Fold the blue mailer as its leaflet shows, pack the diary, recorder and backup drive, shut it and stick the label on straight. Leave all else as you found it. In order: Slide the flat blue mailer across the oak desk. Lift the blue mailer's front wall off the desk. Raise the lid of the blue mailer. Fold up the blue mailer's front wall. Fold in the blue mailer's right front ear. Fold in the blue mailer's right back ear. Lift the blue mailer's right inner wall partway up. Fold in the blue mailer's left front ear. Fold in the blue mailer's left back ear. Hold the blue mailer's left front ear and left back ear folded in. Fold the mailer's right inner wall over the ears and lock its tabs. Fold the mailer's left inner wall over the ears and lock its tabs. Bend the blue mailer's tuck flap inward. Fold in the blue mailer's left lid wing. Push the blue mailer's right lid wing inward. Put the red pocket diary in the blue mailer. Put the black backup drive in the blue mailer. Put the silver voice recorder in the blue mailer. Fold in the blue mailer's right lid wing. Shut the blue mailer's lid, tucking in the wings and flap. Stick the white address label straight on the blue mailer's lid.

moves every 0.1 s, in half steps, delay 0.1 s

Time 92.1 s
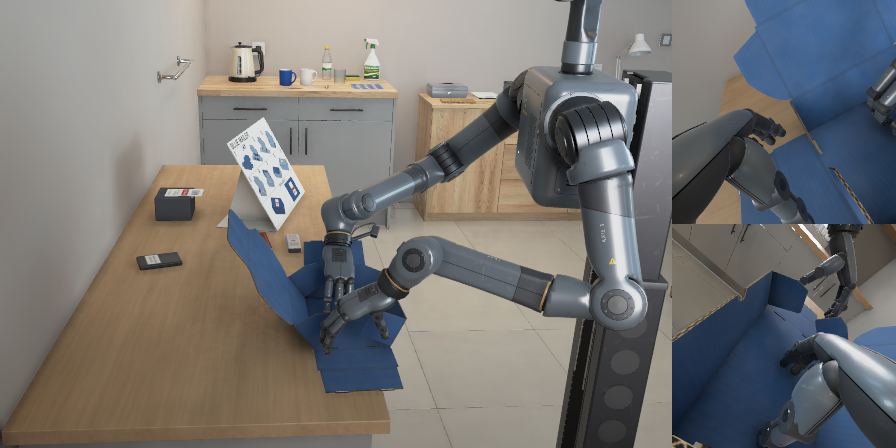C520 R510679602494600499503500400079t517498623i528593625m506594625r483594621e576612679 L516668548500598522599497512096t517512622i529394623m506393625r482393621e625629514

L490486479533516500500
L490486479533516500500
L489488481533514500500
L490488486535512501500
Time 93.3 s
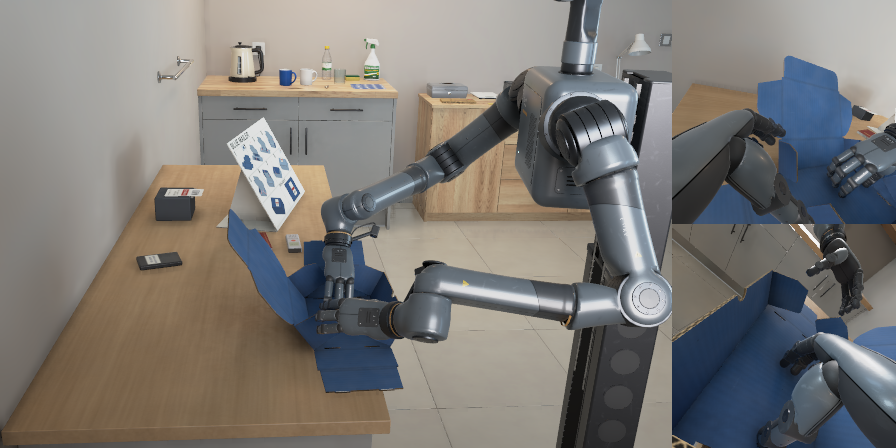C520 R510679602494600499503500400079t517498623i528593625m506594625r483594621e576612679 L514656547493555583599510501096t517513622i529394623m506393625r482393621e630625506

L498492511534492510500
L498492513535492509500
L498492513534492510500
L495494518532492509500
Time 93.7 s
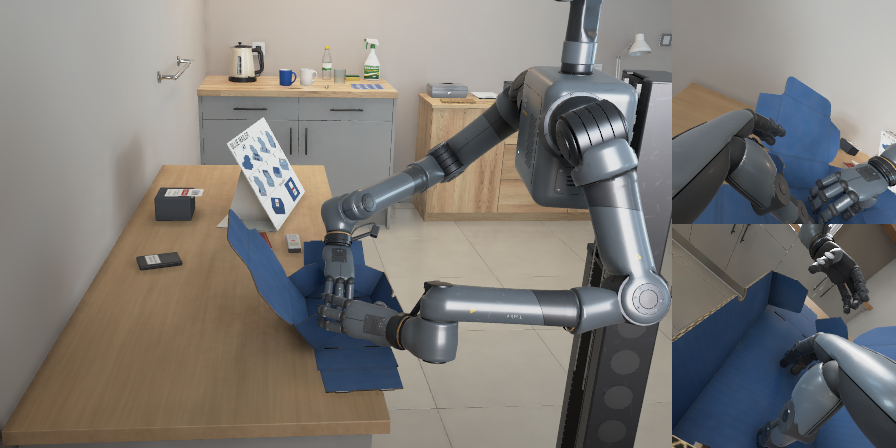C520 R510679602494600499503500400079t517498623i528593625m506594625r483594621e576612679 L515653550484531594598516511096t517513622i529394623m506393625r482393621e633628514

L483498530526496505500e487512527
L470502542519500500500e476508504
L462512547513502492500e468506494
L463520542507502486500e466506494
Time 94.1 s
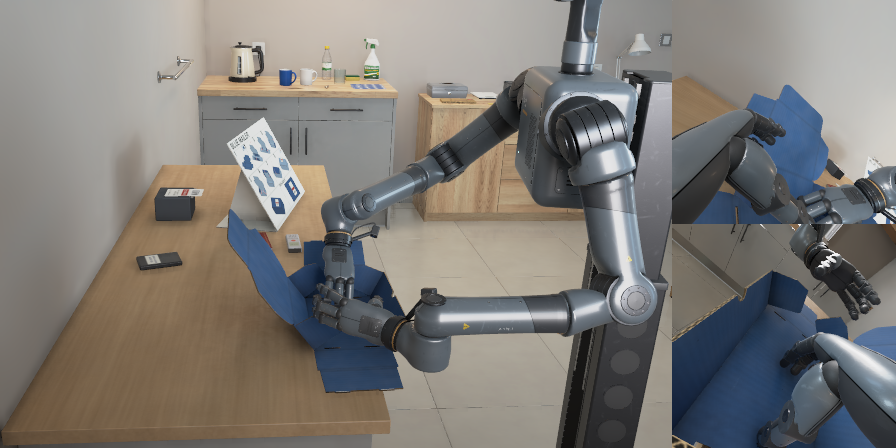C520 R510679602494600499503500400079t517498623i528593625m506594625r483594621e576612679 L511651558480510597597517518096t517513622i529394623m506393625r482393621e630630521

L479524529504502483500
L498524518501502484500
L518518512500502488500
L534514510501504491500
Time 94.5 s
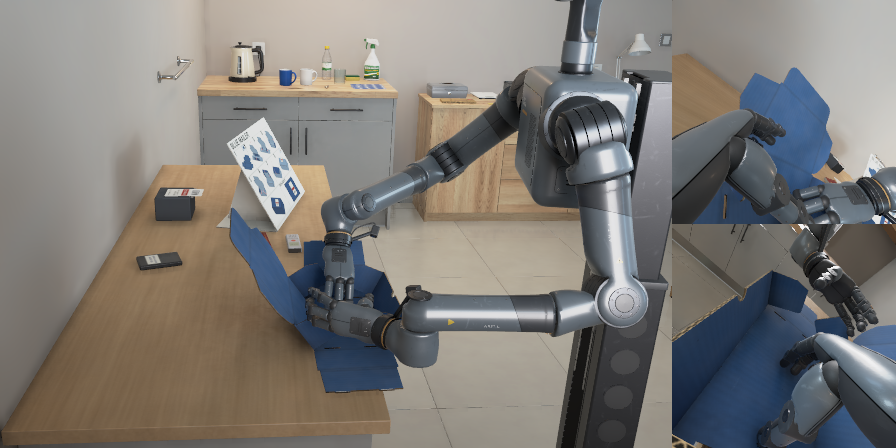C520 R510679602494600499503500400079t517498623i528593624m506594625r483594621e576612679 L509654564483509598598506516096t517513622i529394623m506393625r482392621e626631519

L541518507502506497500
L537522505501506503500
L528522504499504509500
L521522504498502513500e509500508
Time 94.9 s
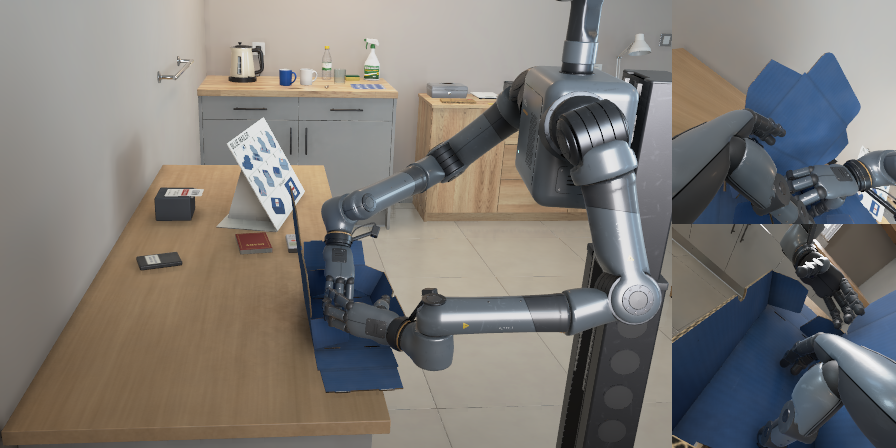C520 R511679602494600499503500400079t517498623i528593625m506594625r483594621e576612679 L518656566486509599599509513096t517513622i529394623m506393625r482394621e632630521

L512522503499502516500e499500497
L506518502499502516500e493502493
L500514500498500513500r500501500e492500495
L497512501499500509500e493500493
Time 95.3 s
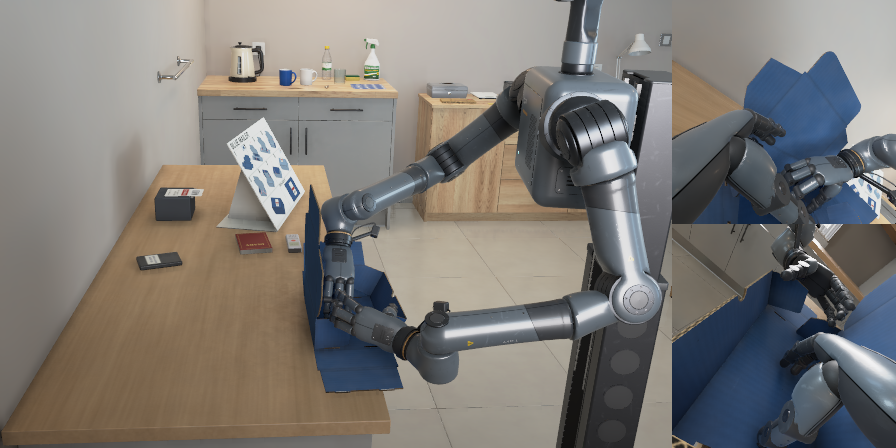C520 R510679602494600499503500400079t517498623i528593625m506594625r483594621e576612679 L521659566486508599597522512096t518513622i529394623m506393625r482393621e633630522

L497510501
Lt496500500
hold
Lt495501499
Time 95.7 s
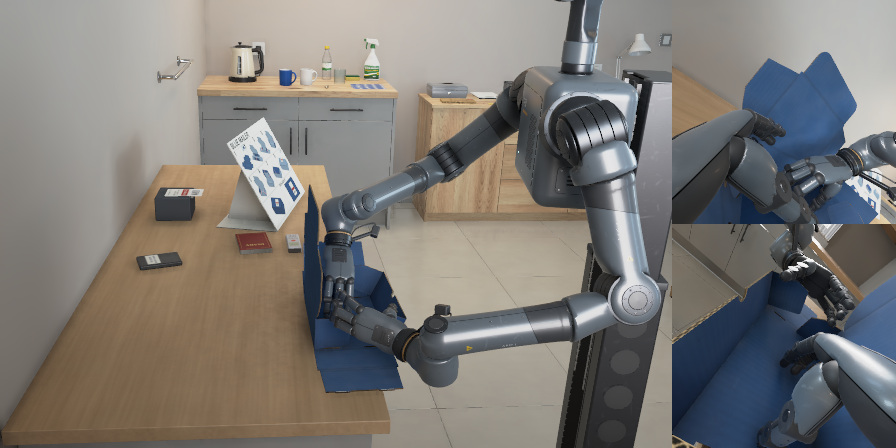C520 R510679602494600499503500400079t517498623i528593625m506594625r483594621e576612679 L521659567486508599596525512096t520512622i529394623m506393625r482393621e632630520

Lt494501499
hold
Lt494501499
Lt496494502i499507502m500503500r500504500
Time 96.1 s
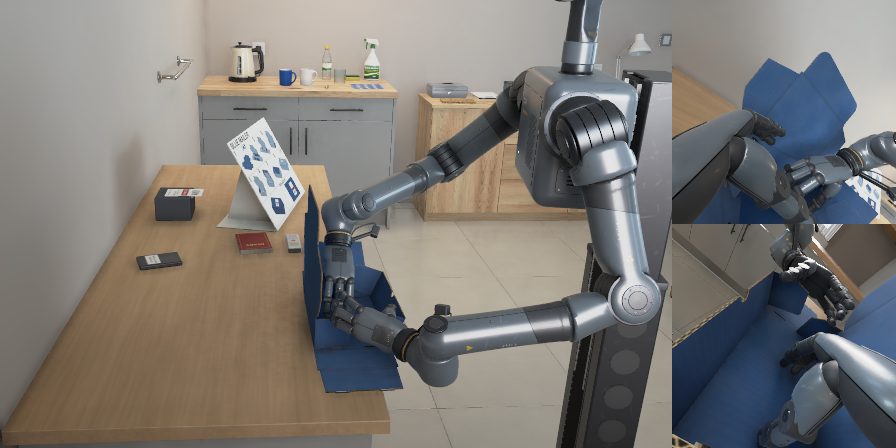C520 R510679602494600499503500400079t517498623i528593625m506594625r483594621e576612679 L521659567486508599596524512096t519512622i529394623m506393625r482393621e632630520

Lt498488502i499513502m500509500r501509500
L496508499499500502500t499487501i499515501m500512500r501513500
L494508498i499510500m500512500r501513500
L493508500i499509499m500512500r501513501
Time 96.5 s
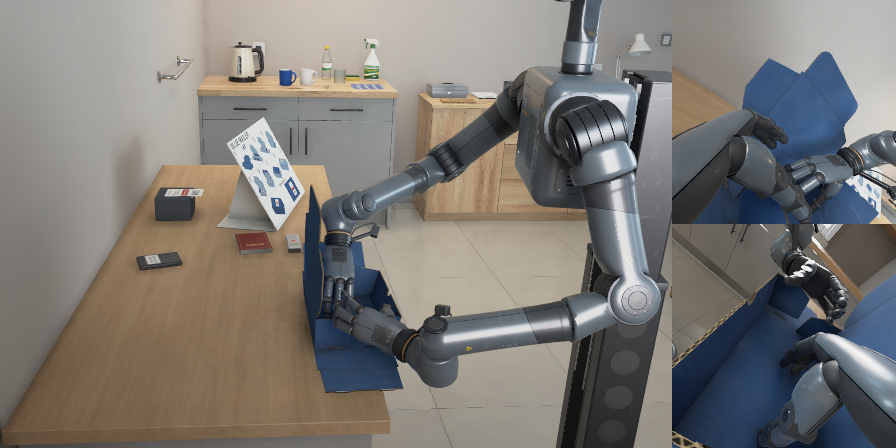C520 R510679602494600499503500400079t517498623i528593625m506594625r483594621e576612679 L521659567486508599596525512078t517501624i528409625m506404625r483402620e632630521

L494508501500500500500i499510500m500512500r501514501
L494508501499500502500t498498498i499511500m500512500r501513500
Lt497493499i499512500m500512500r501512500
L494510501500500500500t497491500i499507500m500512500r501512500
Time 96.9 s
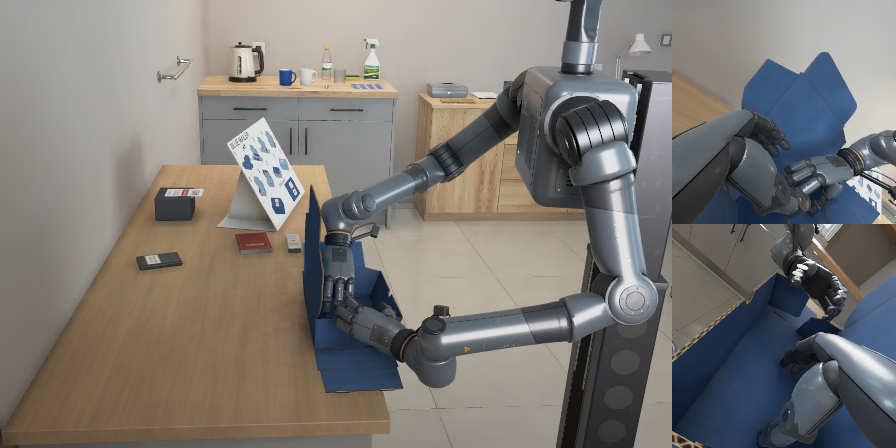C520 R510679602494600499503500400079t517498623i528593625m506594625r483594621e576612679 L520659567485508599596527512057t520493624i526421625m506419625r484415621e631630521

L494510501501500503500t497490500i499506500m500505500r501512500
L494510501t497490500m500505500r501510500
L494510501t498496499i500505499m500503499
L492508502499500502500t499485496i499511497m500508498e494500491
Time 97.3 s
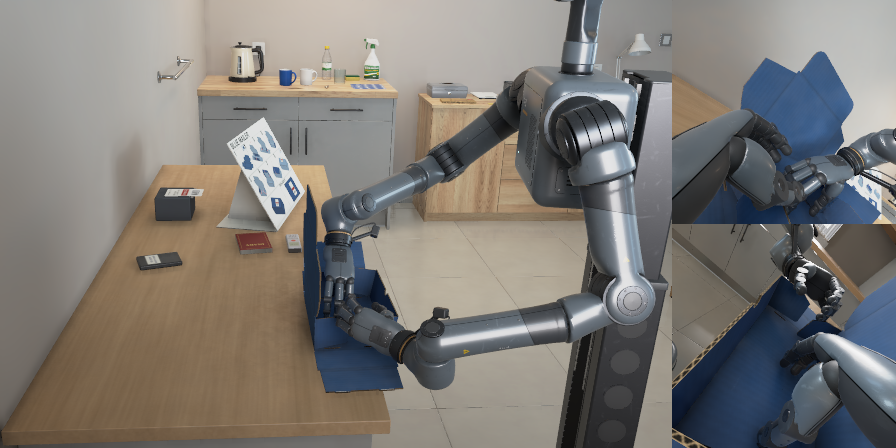C520 R510679602494600499503500400079t517498623i528593625m506594625r483594621e576612679 L520660567485508599595529512035t518480624i526429625m506428625r485428621e630631522

L492506502499498504500t501475492i499516495m500509497e493498488
L493506500t501480494i499510497m500506498e494498491
L493506500501498503500t500494499i500501500m500501500
L493508500t499507503i501494502m500497501
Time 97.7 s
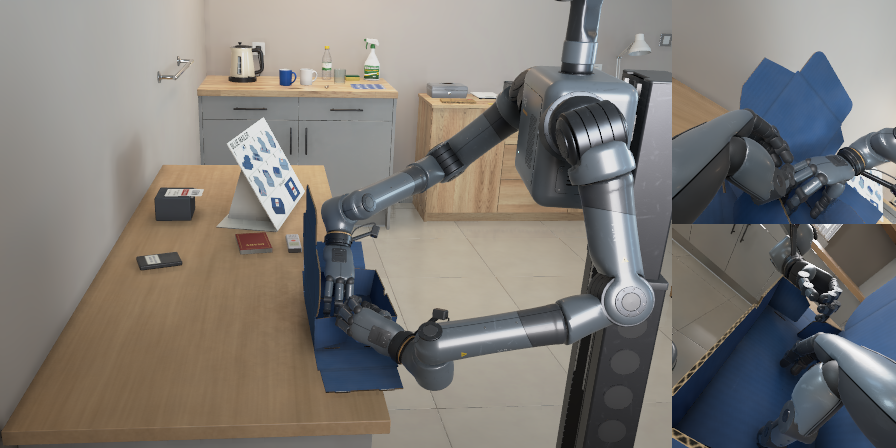C520 R510679602494600499503500400079t517498623i528593624m506594625r483594621e576612679 L520660568484508598594531512002t519458618i525443621m506436622r485430621e629630520

L491508499498500503500t498510504i501493503m500496502
L491508499498500503500t498510503i501494502m500496501
L493510500498498503500t498510502i500495501m500497501
L496510499499498504500t498509502
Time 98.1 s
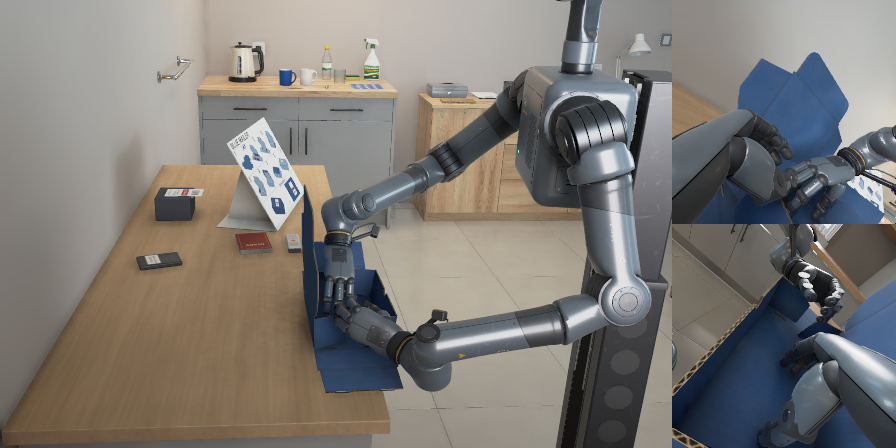C520 R510679602494600499503500400079t517498623i528593624m506594625r483594621e576612679 L519660568484508598593534512016t519466621i525435624m506432624r485431621e628631521

L494512498499498504500t498508502i500497501e496502502
L494512498499498504500t497507501m500499500e493502496
L494512498499498504500t497506501i500498500e494500494
L496514499499498504500t497506501e495500497
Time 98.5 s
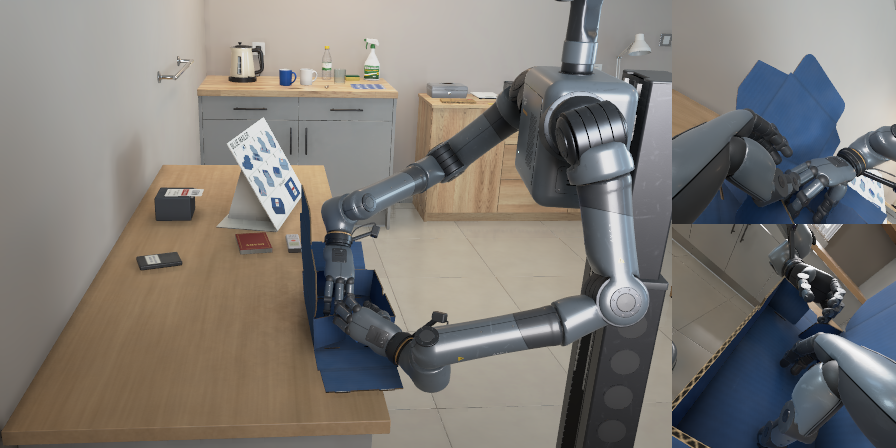C520 R510679602494600499503500400079t517498623i528593624m506594625r483594621e576612679 L519660568483507598592538513023t520470623i526431625m506431624r485431621e627631521

L496514499498498506500t497507501
hold
L495514497498498503500
L495516497498498503500
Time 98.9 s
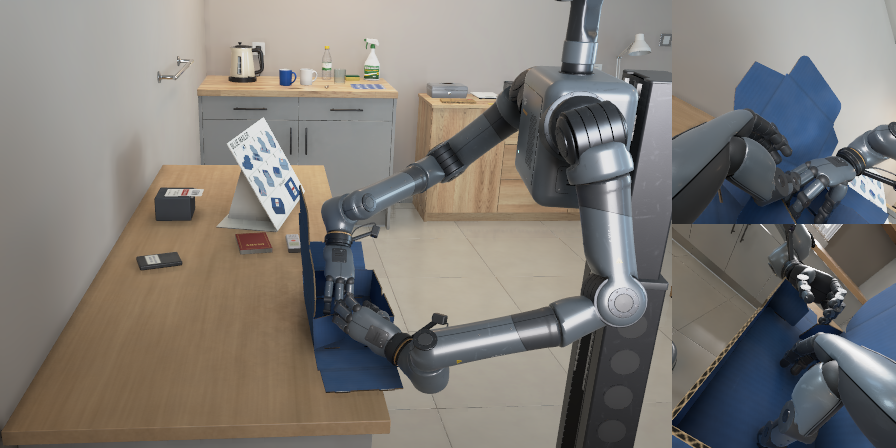C520 R510679602494600499503500400079t517498623i528593624m506594625r483594621e576612679 L518660569482508598590541514023t521470623i526430624m506430624r485430621e626631521

L498516499499500504500
hold
hold
hold
R501514506t500502500 L499514497500498500500
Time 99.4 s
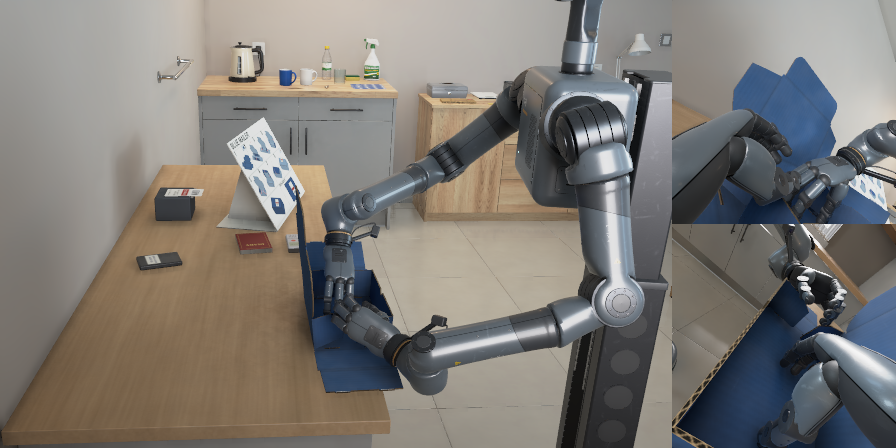C520 R510679602494600499503500400079t517498623i528593624m506594625r483594621e576612679 L518661569482508598589543513023t522469623i526430624m506430624r485430621e626632521

R501496506t500499500i500504500m500504500r500503500
R501458503t500492500i501509500m500509500r499507500 L499514497
R500418500t500489499i501510499m500512500r499511500
R501402503t500491499i500505500r499509500
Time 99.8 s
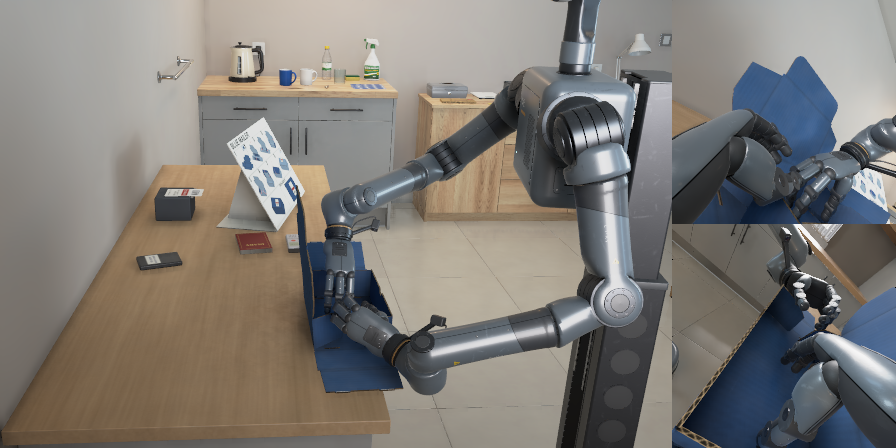C520 R511673602494600500503500400091t517493623i529601625m506600625r483600621e577611681 L518661569482508598589543513023t521470623i526430624m506430624r485431621e626632522

R501406510498502499500i500503499
R502420530496508495500
R504434555494514494500
R507452581492518495500
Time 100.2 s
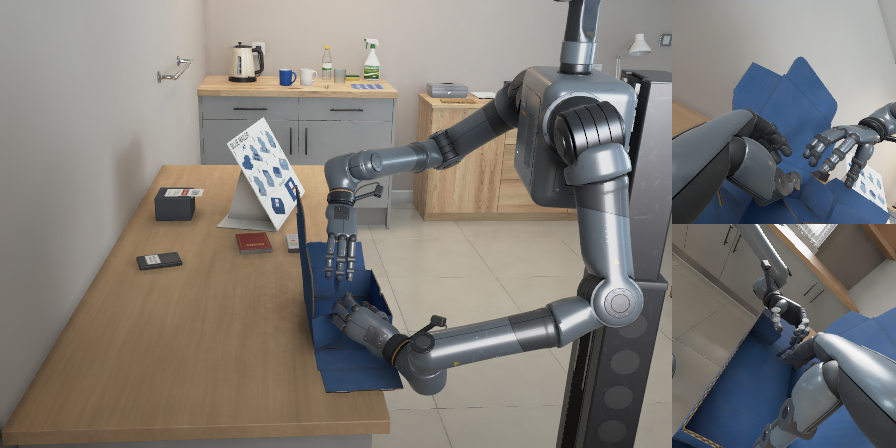C520 R511653607495600498499498400096t517487622i529603625m506607625r482607621e577606688 L518661569482507598589543513023t521470623i526430624m506430624r485431621e626632522

R507466595492520495500
R505482601492520495500
R504494603492518497500e558476554
R502504606494516498500
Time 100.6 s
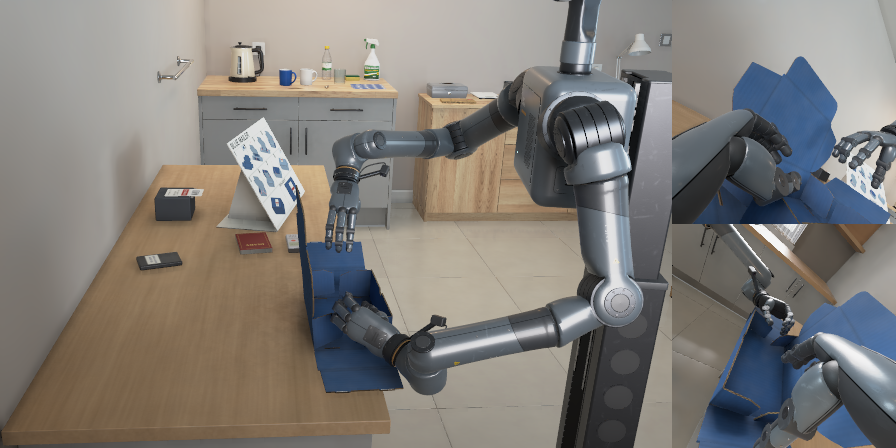C520 R513647624497600493486493401096t517487622i529603625m506607625r482607621e588602701 L518661569482507598589543513023t521470623i526430624m506430624r485430621e626632522

R499510604493514500500
R498514606494514501500
R499516607494514501500
R500516603494514501500
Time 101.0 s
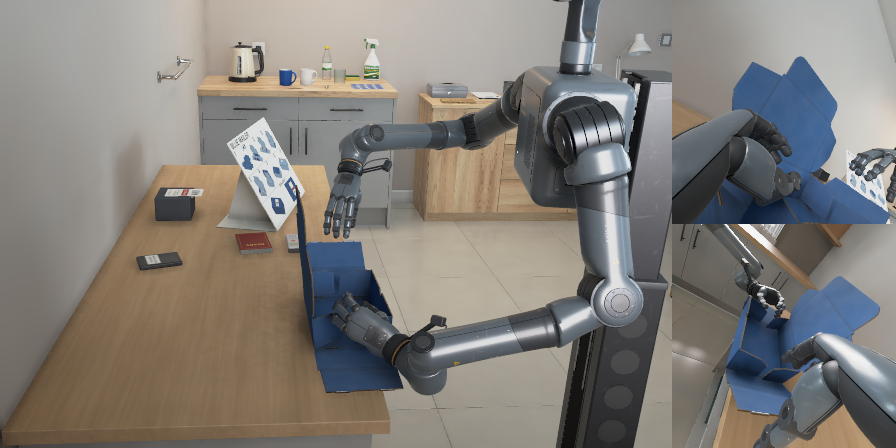C520 R514648650495599487473487405096t517487622i529603625m506607625r482607621e600597710 L518661569482507598589543513023t521470623i526430624m506430624r485430621e626632522

R499522597494514501500
R497540577491512503500
R497560555488510507500
R494576524489508510500
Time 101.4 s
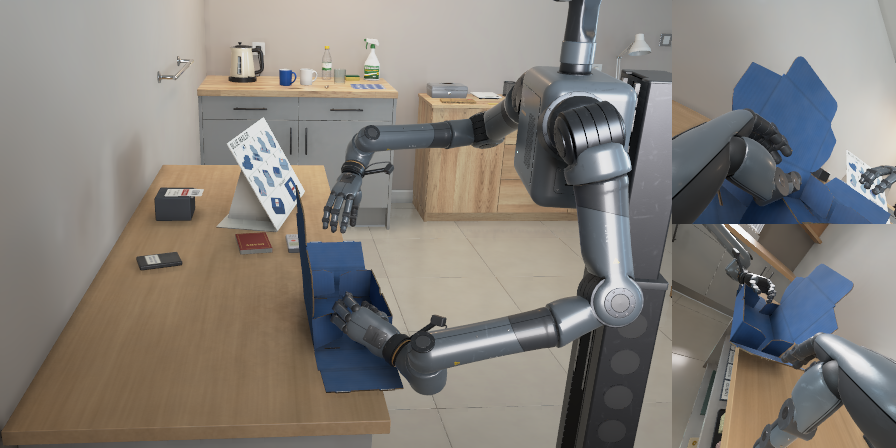C520 R514655669491598481465479409096t517487622i529603625m506607625r482607621e609597713 L518661569482508598589543513023t521470623i526430624m506430624r485430621e626632522

R488580500488504511500
R485560476486496510500
R482530462485492512500
R479498455483486511500
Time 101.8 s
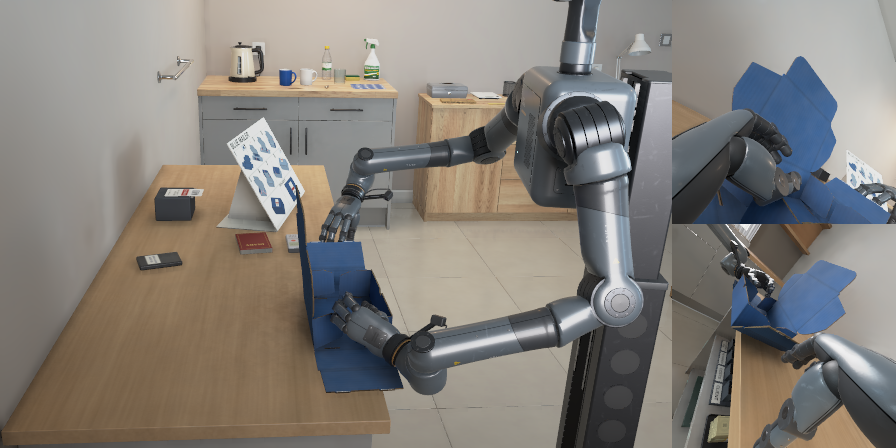C520 R511668668484594471467467412096t517487622i529603625m506607625r482607621e609606707 L518661569482508598589543513023t521470623i526430624m506430624r485430621e626632522

R481476452480482508500e467510481
R482468447478480507500
R484474444480478506500
R485480442478474505500
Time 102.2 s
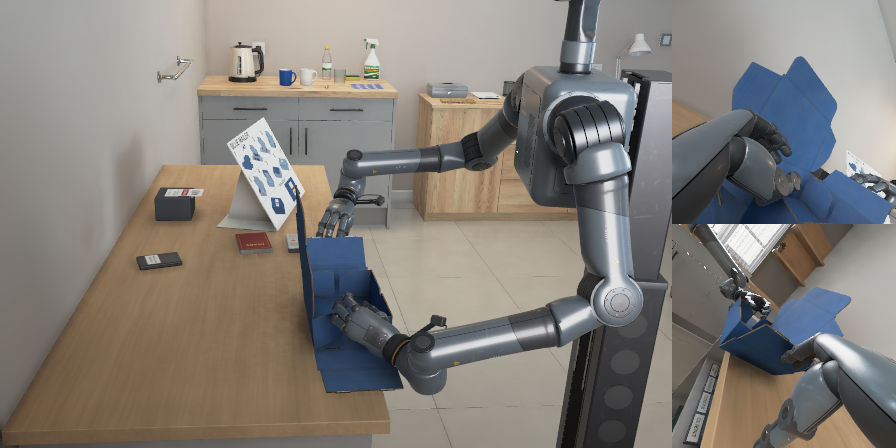C520 R508664658482588457479454414096t517487622i529603625m506607625r482607621e603609702 L518661569482508598589543513023t521470623i526430624m506430624r485430621e626632522

R487486444479472503500
R488492442479472503500
R490496446482472502500m500501500
R491500451486474500500i500504499
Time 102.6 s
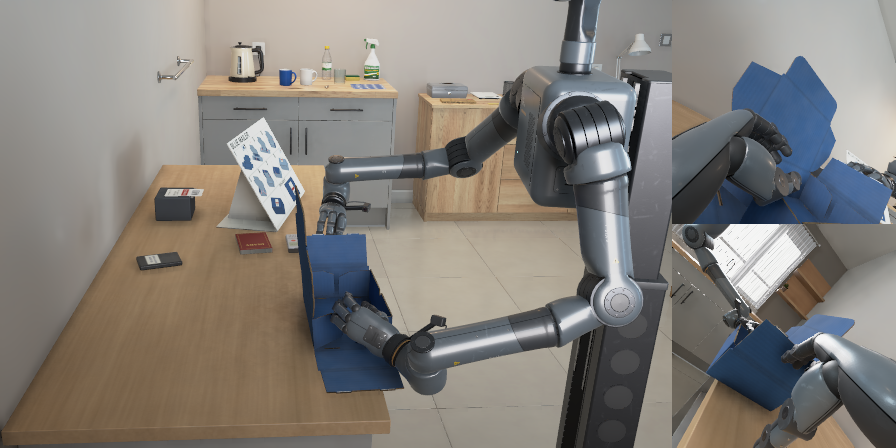C520 R506660644491578438500438421096t517487622i529602625m506607625r482607621e591612694 L518661569482508598589543513023t521470623i526430624m506430624r485430621e626632522

R492502461489480498500i501505498
R495502478496490499500i501505498
Ri500504498
Ri500503499
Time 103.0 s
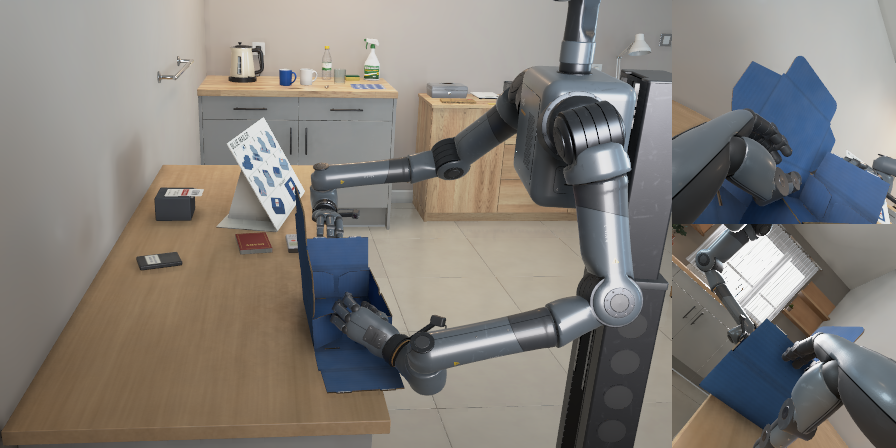C520 R505660637499574433509433426096t517487622i529606623m506607625r482607621e581611686 L518661569482507598589543513023t521470623i526430624m506430624r485430621e626632522

hold
hold
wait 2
R500500500i500499500
hold
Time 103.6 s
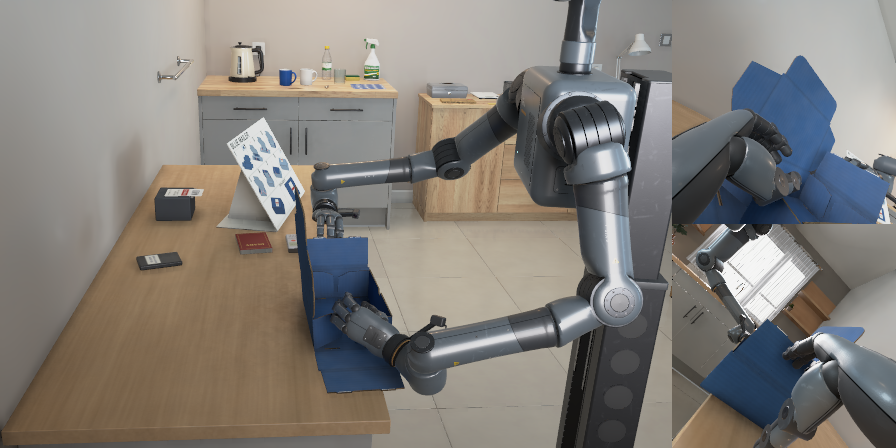C520 R505660637499574433509433426096t517487622i529608623m506607625r482607621e581611686 L517661569482508598589543513023t521470623i526430624m506430624r485430621e626632522

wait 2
Ri500499500
hold
Ri500498500
Ri500498501
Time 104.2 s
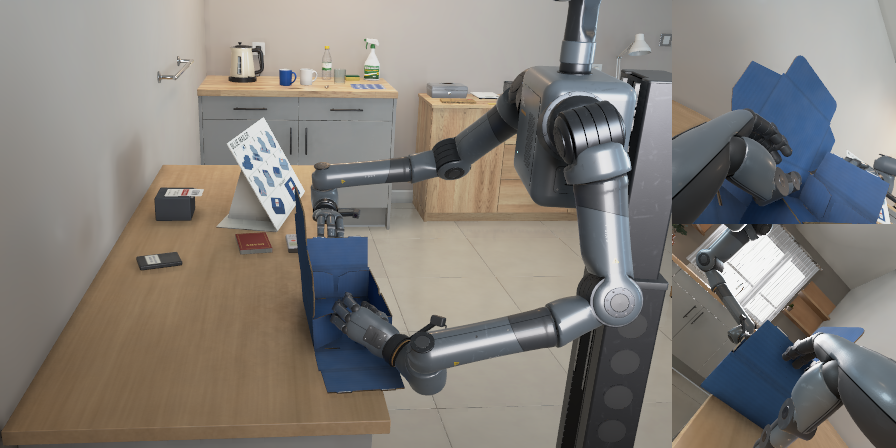C520 R505660638499574433509433426096t517487622i529606623m506607625r482607621e582611686 L517661569482508598589543513023t521470623i526430624m506430624r485430621e626632522

Ri500498501
Ri500501501
Ri500502500
hold
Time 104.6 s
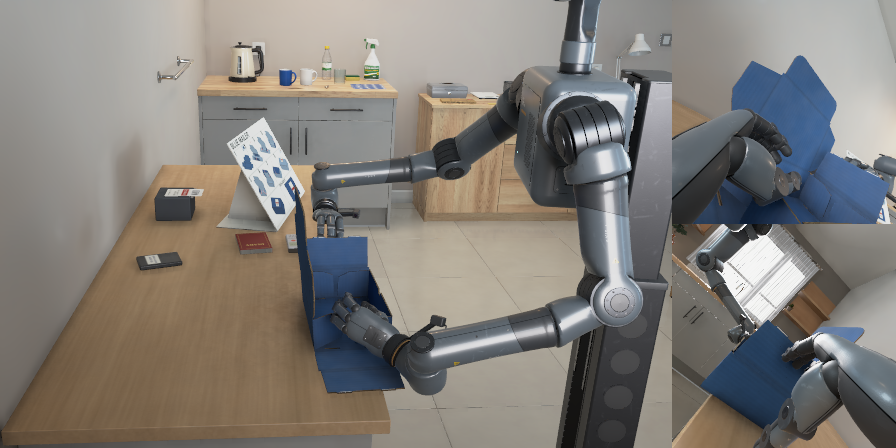C520 R505660638499574433509433426096t517487622i529604624m506607625r482607621e582611686 L517661569482508598589543513023t521470623i526430624m506430624r485430621e626632522

hold
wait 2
Ri500501499
hold
Ri500502499
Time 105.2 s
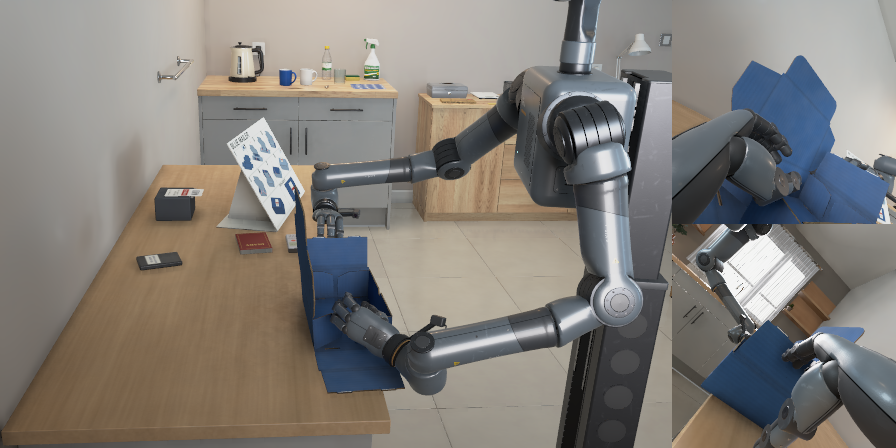C520 R505660637499574433509433426096t517487622i529604624m506607625r482607621e582611686 L517661569482508598589543513023t521470623i526430624m506430624r485430621e626632522

Ri500503499
hold
hold
hold
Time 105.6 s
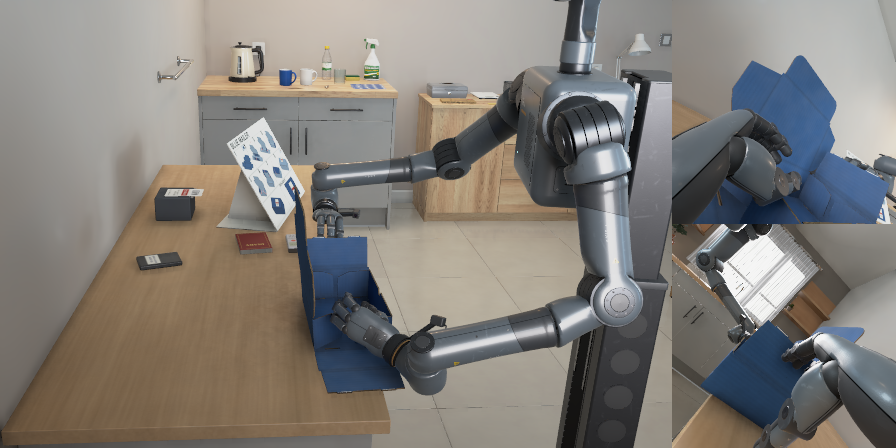C520 R505660638499574433509433426096t517487622i529605624m506607625r482607621e582611686 L517661569482508598589543513023t521470623i526430624m506430624r485430621e626632522

R499500494t500505502i500499501m500499500r500499500
R499498490t500511502i500495501m500495500r500495500
R501496484t500509502
R503494478501498498500t500504501i499494501m500495500r500495500
R504494476503498499500i500495500m500495500r500495500
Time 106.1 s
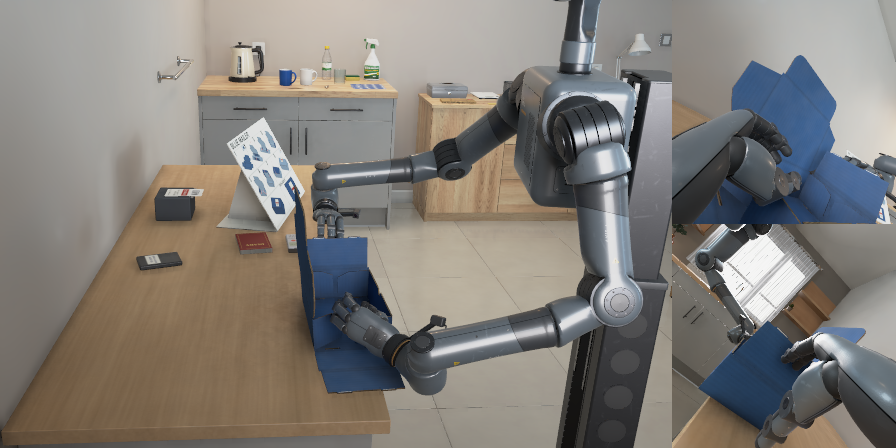C520 R505659636499574433509433426090t517495624i528600625m506603625r482602621e582612686 L517661569482508598589543513023t521470623i526430624m506430624r485430621e626632522

R502494475m500495500r500495500
R502496475502500501500i500497500m500495500r500495500
R501496472502500501500i500496500m500495500r500495500e504502505
R503498471503500499500t500500499m500495500r500495500
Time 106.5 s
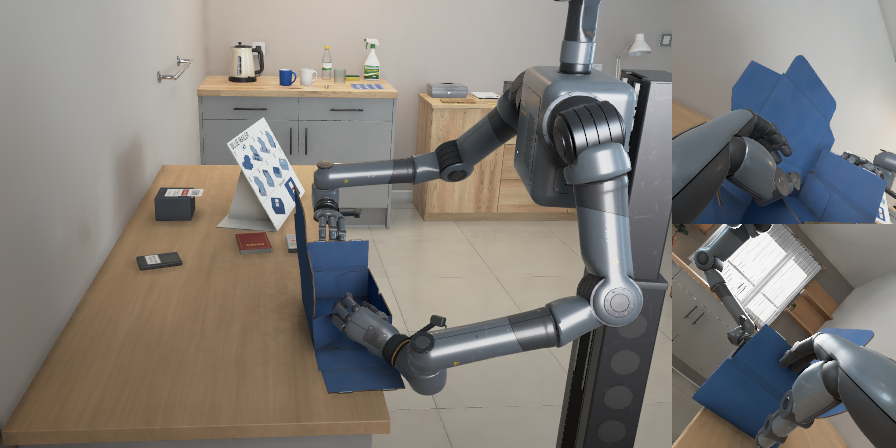C520 R506658631499575434510434425083t517496624i528594625m506597625r483597621e583613686 L517661569482508598589543513023t521470623i526430624m506430624r485430621e626632522

R503500471504500501500t500502499i500497499m500495500r500495500
R504502469506500502500t500503500i500497500m500495500r500495500
R504504469509500501500t500504500i500496500m500495500r500495500
R504508469513500502500t500505500i500495500m500495500r500495500
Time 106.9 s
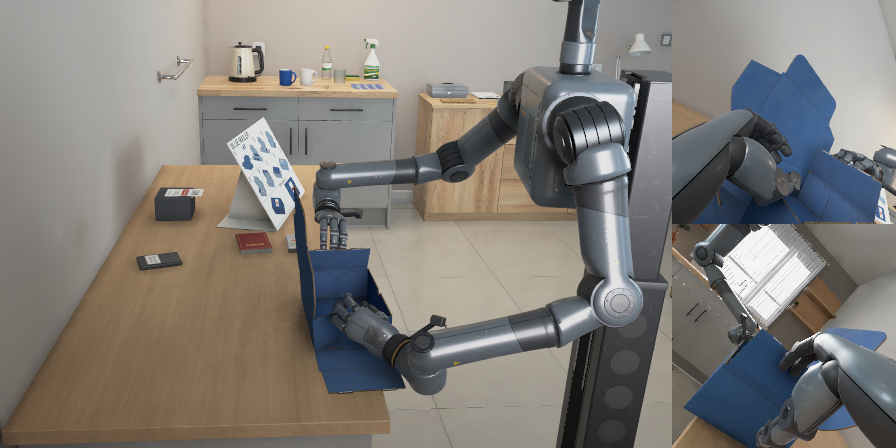C520 R507658625499577436510437423074t517498624i527586625m506591625r484590621e584613687 L517661569481508598589543513023t521470623i526430624m506430624r485430621e626632522

R504510469518500502500i500496500m500495500r500495500
R504514469522500503500t500504500i500495500m500495500r500495500
R503514471524500504500t500504500i500495500m500495500r500495500
R501516477528500504500t500504500i500495500m500495500r500495500
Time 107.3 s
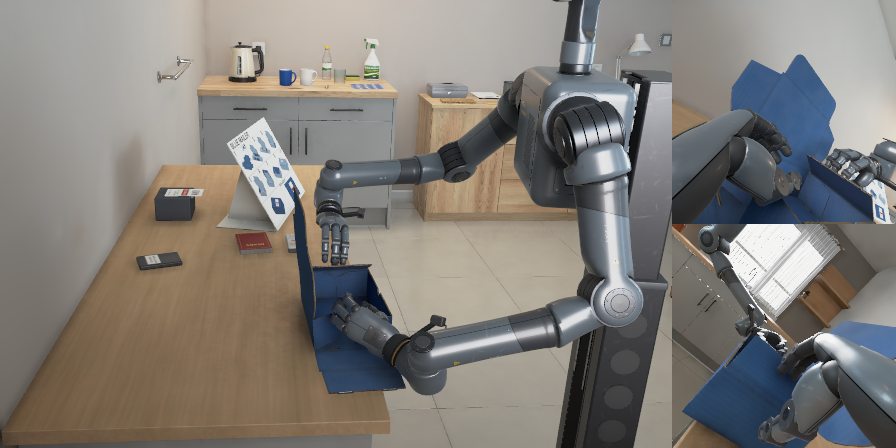C520 R508660619498584446511447416062t517503624i526579625m506585625r484584621e585613687 L517661569481508598589543514023t521470623i526430624m506430624r485430621e626632522

R500520481533500505500t500504500i500495500m500495500r500495500
R502522482536500504500t500504500i500495500m500495500r500495500
R501522484536502504500t500505500i500495500m500495500r500495500
R500522488536502504500t500505500i500495500m500495500r500495500
